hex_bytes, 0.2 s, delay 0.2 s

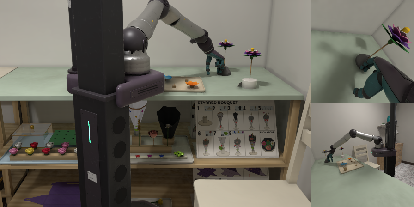R 328 438 1884, 2 100 0, 85 -1 53, 60, tips 15 8 124, 24 83 125, 4 83 126, -10 40 66, -22 39 59. Base. Camera 1243, 0 31 95, 100 -1 0

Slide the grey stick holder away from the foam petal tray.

82D89380080080080047B8008008007FD80D8008068087F1800800800800800800800800800
